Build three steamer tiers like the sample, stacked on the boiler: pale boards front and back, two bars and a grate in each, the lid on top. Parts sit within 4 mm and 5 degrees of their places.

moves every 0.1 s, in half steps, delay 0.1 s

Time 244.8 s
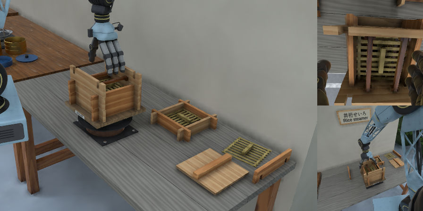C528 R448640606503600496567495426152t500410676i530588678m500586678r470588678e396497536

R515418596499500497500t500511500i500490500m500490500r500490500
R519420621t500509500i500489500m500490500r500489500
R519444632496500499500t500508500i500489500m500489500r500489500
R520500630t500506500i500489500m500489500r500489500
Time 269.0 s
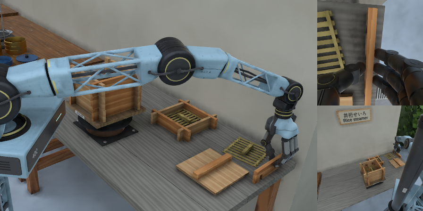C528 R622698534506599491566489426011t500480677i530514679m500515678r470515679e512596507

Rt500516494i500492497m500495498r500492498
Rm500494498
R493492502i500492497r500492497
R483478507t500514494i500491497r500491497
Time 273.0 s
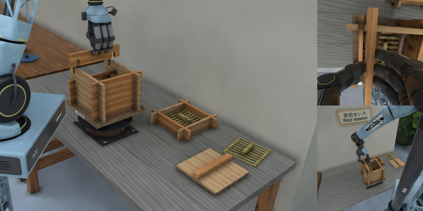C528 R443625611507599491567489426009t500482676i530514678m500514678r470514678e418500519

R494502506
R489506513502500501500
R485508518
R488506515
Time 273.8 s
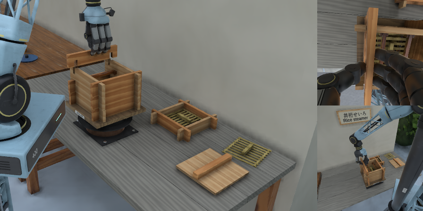C528 R440628615507599492567490426009t500482676i530514678m500514678r470514678e419501522

R500520500
R500526500
R501526498
R501524498
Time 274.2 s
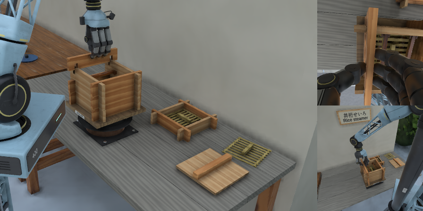C528 R440632615507599492567490426009t500482676i530514678m500514678r470514678e420502523

R501520498
R498516499
R498508499
hold
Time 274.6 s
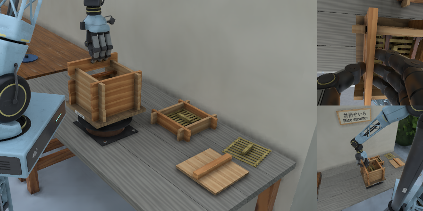C528 R441636615507599492567490426009t500482676i530514678m500514678r470514678e421504525

hold
R500508500
R500518500
R502524501
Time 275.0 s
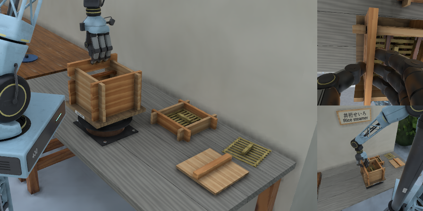C528 R440638615507599492567490426009t500482676i530514678m500514678r470514678e421504526

R501522498
R501518498503500499500
R501514498
hold
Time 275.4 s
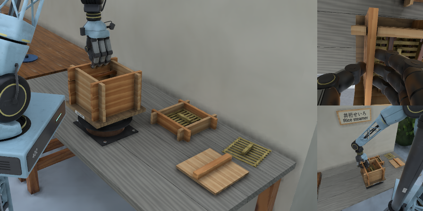C528 R441642615507599493567490426009t500482676i530514678m500514678r470514678e422505528

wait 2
R500500500t500507497i500496499m500497499r500496499
Rt500501500i500499500m500499500r500499500
Rt500499500i500501500m500501500r500501500
hold
Rt500499500i500501500m500501500r500501500
Ri500501500m500502500r500501500
Rt500495500i500506500m500505500r500506500
Rt500491499i500509499m500508500r500509500
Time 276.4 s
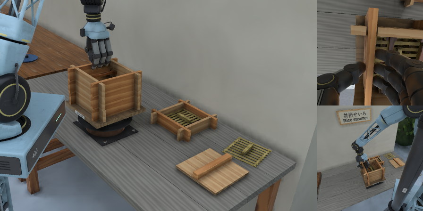C528 R441642615507600493567490426013t500480676i530516679m500516678r470516678e422505528

Rt500492499
Rt500496499
Ri500502500
Rt500501500m500501500
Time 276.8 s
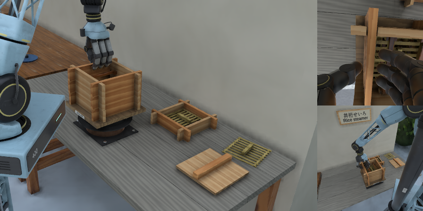C528 R441643615507600493567490426028t500472676i530524678m500523678r470524678e422505528

R501492498
R501478496500498500500
R509452480500484500500
R523422453499458502500
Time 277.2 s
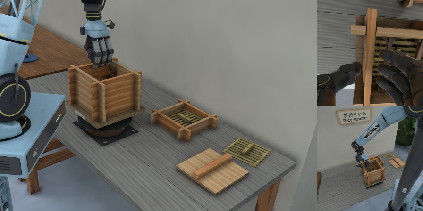C528 R441640614507600493568490427028t500473676i530525678m500524678r470525678e421504527

R534410434499440502500
R541428427500436500500
R541452432500436500500
R542462434497436501500
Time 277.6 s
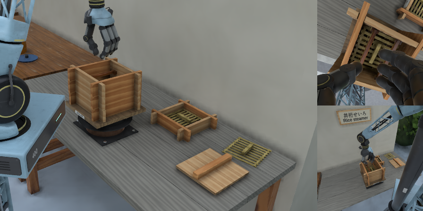C528 R447625603509600496589491455028t500473676i530525678m500524678r470525678e417497510

R544470435497438501500
R544486437497440501500
R545496438497440501500
R547498440500440500500
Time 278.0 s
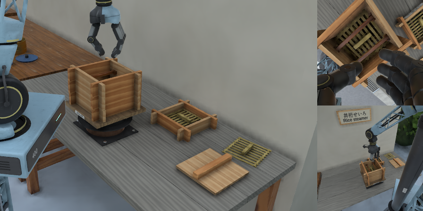C528 R456620588509600500600491503028t500473676i530525678m500524678r470525678e413493498

R549498441500442500500
R550498441500442500500
R552500444497442501500
R553498445497442501500
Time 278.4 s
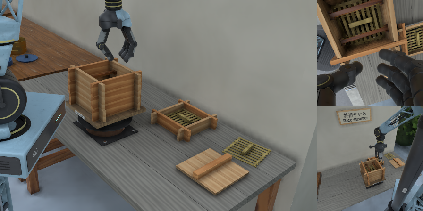C528 R466620577507600503590492543028t500473676i530525678m500524678r470525678e410491490

R557500446498442499500
R559500447498442499500
R563500448498440499500
R567498449497440501500
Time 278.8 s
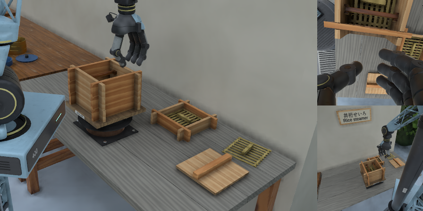C528 R478620566505600504565493576028t500473676i530525678m500524678r470525678e411491487

R571498449497440501500
R577500451498438499500
R584500453498436499500
R592500456498436499500
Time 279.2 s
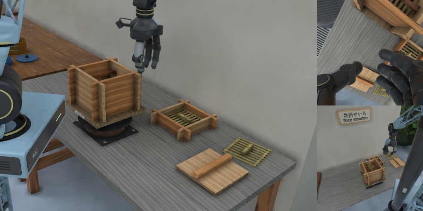C528 R493619555502600505526495596028t500473676i530525678m500524678r470525678e416492486

R600500457498436499500
R604510463498438499500
R609524468496442499500
R610550477496446499500
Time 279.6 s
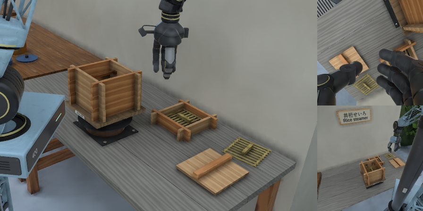C528 R513620547499600504482496598028t500473676i530525678m500524678r470525678e430495485

R609578486498450499500
R607598491499456497500
R605602497499462497500
R601600502499466496500e606572523
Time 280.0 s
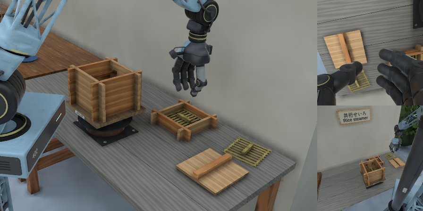C528 R536636544497600502450497586028t500473676i530525678m500524678r470525678e454505486

R601598508499470496500
R601598514499474496500
R602596519499478497500
R601594521499480496500
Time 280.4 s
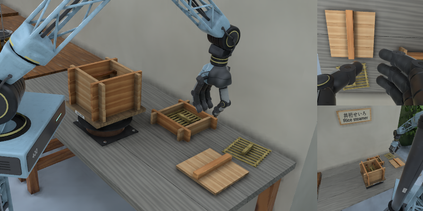C528 R554654545497600501434498575028t500473676i530525678m500524678r470525678e476522490

R601592527499482496500
R598588530499486496500
R597588532499490496500e562608552
R594584535499492496500e545604575
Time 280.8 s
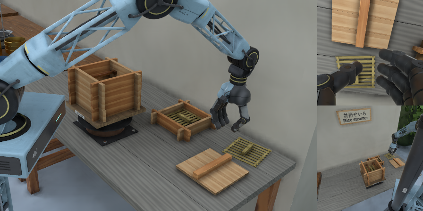C528 R577675550497600499425498566028t500473676i530525678m500524678r470525678e494544495

R587576537e532604590
R584570538499496496500e522606588
R568558530e518596568
R546540525
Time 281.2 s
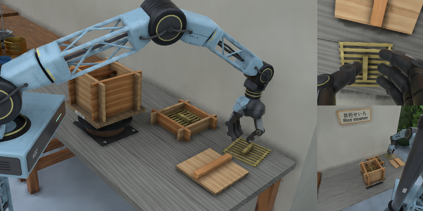C528 R595690557498600499422499562028t500473676i530525678m500524678r470525678e503567511

R524520515
hold
hold
hold
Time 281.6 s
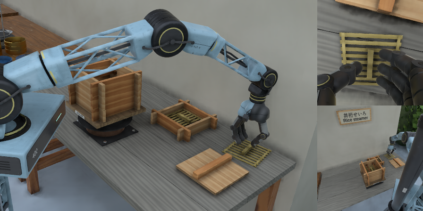C528 R600694559499600499422500563028t500473676i530525678m500524678r470525678e505578516

R506514508
R512532515
R513546517
R510544514501500498500
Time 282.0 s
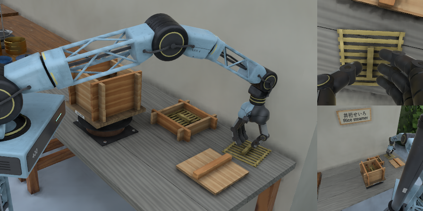C528 R601698561499600499422500563028t500473676i530525678m500524678r470525678e506581517

R504536508
R501526503
R500514500
R500504500
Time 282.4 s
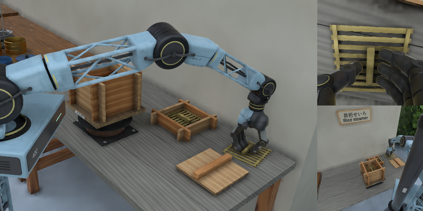C528 R602705562500600499422500563028t500473676i530525678m500524678r470524678e507588518

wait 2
Rt500503500i500497500m500497500r500497500
Rt500504500i500495500m500495500r500495500
hold
Rt500504500i500495500m500495500r500495500
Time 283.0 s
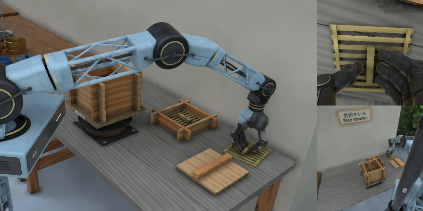C528 R602705562500600499422501563024t500475676i530523678m500522678r470523678e507588518

Rt500504500i500495500m500495500r500495500
Rt500504500i500495500m500495500r500495500
Rt500504500i500495500m500495500r500495500
Rt500504500i500495500m500499500r500495500
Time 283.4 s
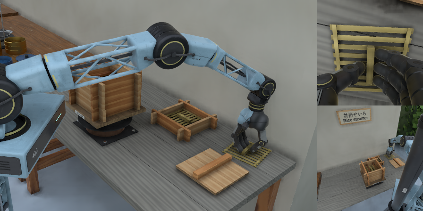C528 R602705563500600499422501563014t500479676i530517678m500516678r470517678e507588518

Rt500504500i500495500m500501500r500499500
Rt500502499i500499499m500498499r500499499
Rt500506497i500497498m500495498r500496498
Rt500511495i500494497m500493498r500493497
R498494499t500512495i500493497m500493498r500492497
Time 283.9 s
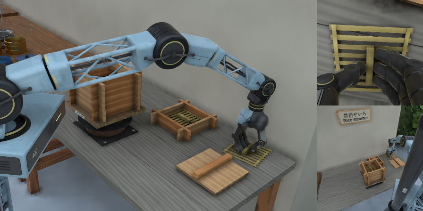C528 R602705563500600499422501563011t500481675i530515678m500515678r470515678e507588518

R498480499
R484454503e491452488
R459428507r500494498e485414469
R434406513500502500500e481388453
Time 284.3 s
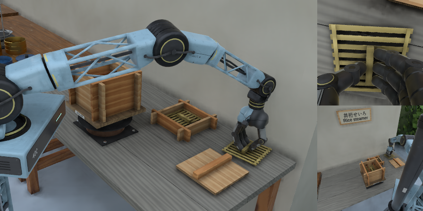C528 R602703563500600499422501563009t500482675i530514678m500514678r470514678e506584517

R412402516500504500500e475380440
R395404520e471386432
R386404523501504503500e461390444
R383402524e446390466
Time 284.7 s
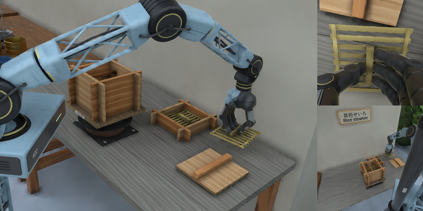C528 R584683566501600499423502564009t500482675i530514677m500514678r470514678e501560506

R381400524499504502500e433390485
R377400524499504502500e425394490
R378398522e419400490
R372396525501504504500
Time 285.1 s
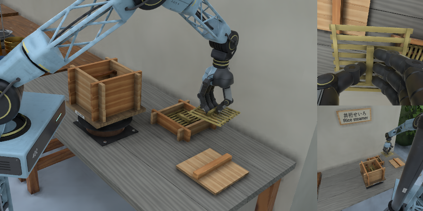C528 R560663571502600500425502566009t500482675i530514677m500514678r470514678e487537501

R366392525499504504500
R362392525499506504500
R359396527
R359424527499504504500
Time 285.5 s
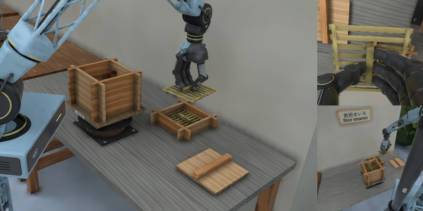C528 R537644575502600500426502568009t500482675i530514677m500514678r470514678e467517498

R357458528499504504500
R357486528499506502500
R357496528
R357498526499504502500
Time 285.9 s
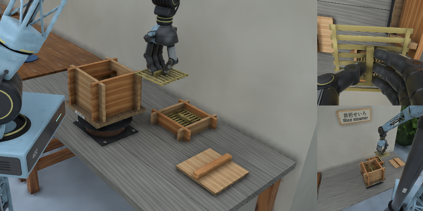C528 R505631581502600500429502570009t500482675i530514677m500514678r470514678e449505498

R357500526499504502500
R359500527501506503500
R357500526
R364500524499504502500
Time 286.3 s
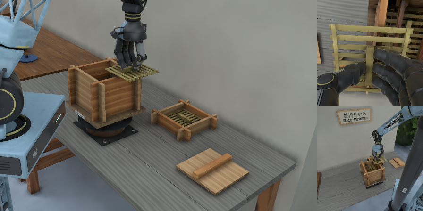C528 R476631587502600500431502573009t500482675i530514677m500514678r470514678e435499499

R373500523499504502500
R405500517
R441498511501502503500
R475500504
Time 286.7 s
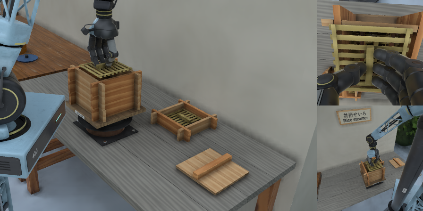C528 R452632591502600500433502575009t500482675i530514677m500514678r470514678e425496500

hold
R500500500
hold
hold
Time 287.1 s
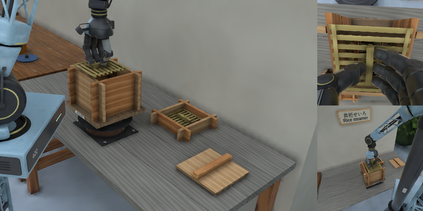C528 R447632592502600500434501575009t500482675i530514677m500514678r470514678e424496500

hold
R509504510498500499500
R517510519
R519514524497500501500
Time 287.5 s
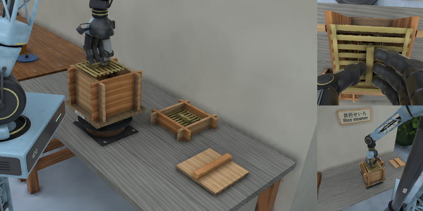C528 R448632593502600499434502575009t500482675i530514677m500514678r470514678e425496501

R517510519497500501500
R509508510
R505510504
R500516500
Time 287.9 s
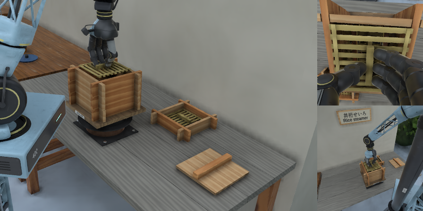C528 R451635596501600498434502575009t500482675i530514677m500514678r470514678e430499505

R499522497
R500532500
R500536500
R501532498
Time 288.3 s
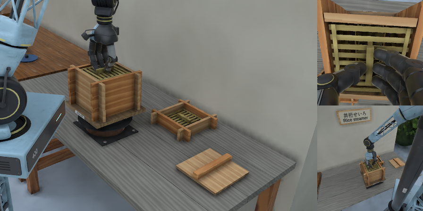C528 R451639596501600498434502575009t500482675i530514677m500514678r470514678e432500507

R499524497
hold
R500504500
hold
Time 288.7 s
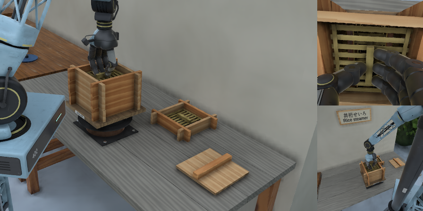C528 R451644596501600498434502575009t500482675i530514677m500514678r470514678e434502510

hold
Rt500509497i500496499m500495498r500496499
Rt500503499i500498499m500498499r500498499
Rt500499500i500501500m500501500r500501500
hold
Rt500499500i500501500m500501500r500501500
Rt500499500i500501500m500501500r500501500
Rt500497500i500503500m500504500r500504500
Rt500492500i500509500m500510500r500510500
Rt500486500i500512500m500514500r500514500
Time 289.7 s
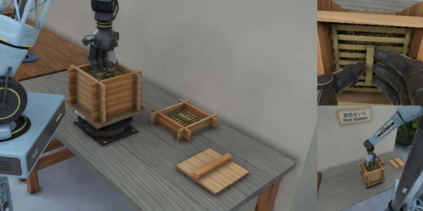C528 R451644596501600498434502575013t500479675i530516678m500516678r470516677e434502510

Rt500482500i500513500m500517500r500517500
Ri500513500m500517500r500517500
Rt500496500i500511500m500513500r500513500
R500498500t500502500r500509500
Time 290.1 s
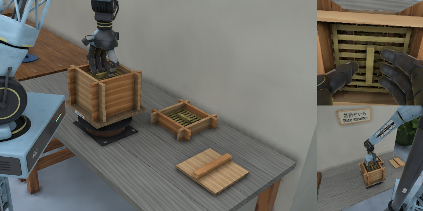C528 R451644596501600498434502575040t500466675i530528677m500530677r470530677e435502510

R501486498i500505501r500504501
R506468494i500499501m500497501r500498501
R529436478i500496501m500493501r500493501
R557418459i500495500m500492501r500492501
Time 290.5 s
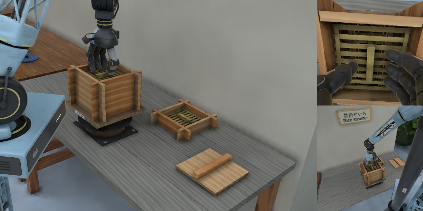C528 R451642596501600498434502575051t500465675i530537678m500540677r470540678e433501508

R588430438r500494500
R608460423501500503500
R619484417
R620496413i500499500
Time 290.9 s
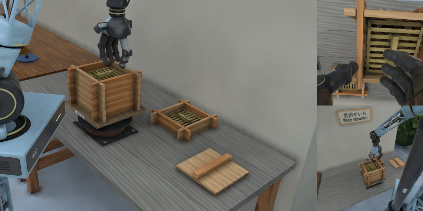C528 R464629587501600499434502575043t500465675i530533678m500532678r470533678e429497496

R617512414500500500500
R617532416
R617562414500500500500
R617588414
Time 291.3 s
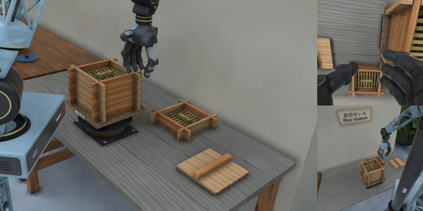C528 R491630567499600500433500575043t500465675i530532678m500532678r470532678e435498490

R617606414501500498500
R619612415501500498500
R617614414503500499500e605560486
R617616414
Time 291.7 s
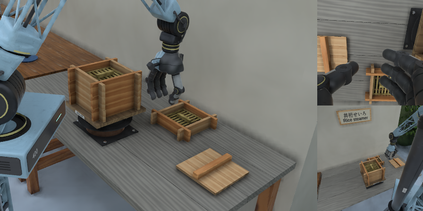C528 R515650550498600500433499575042t500465675i530532678m500532678r470532678e455506487

R617616416
R615614415501500498500
R612610418
R603600426
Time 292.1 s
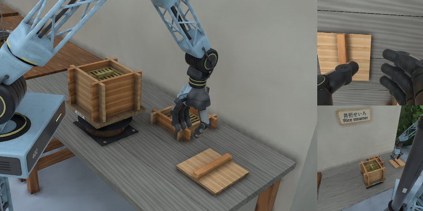C528 R539673532497600501433497574042t500465675i530532678m500532678r470532678e477522482

R574572448
R542542470501500498500
R517516489
hold
